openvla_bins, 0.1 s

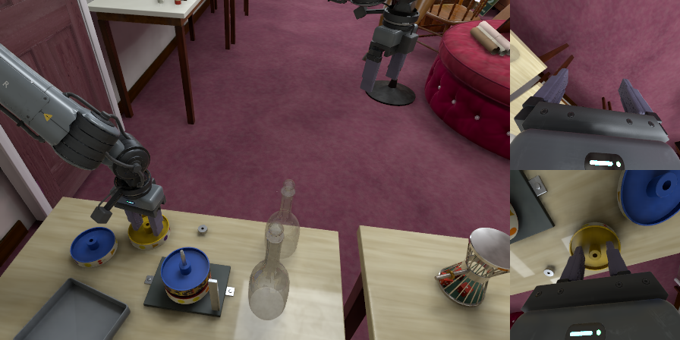R -244 126 731, -3 73 68, -96 -22 19, 41. L 298 -217 765, -3 73 68, 77 -42 48, 94. Base. Camera 627, 3 -73 -68

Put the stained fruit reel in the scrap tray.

128 124 124 128 128 128 111 128 128 128 128 128 128 255 128 128 128
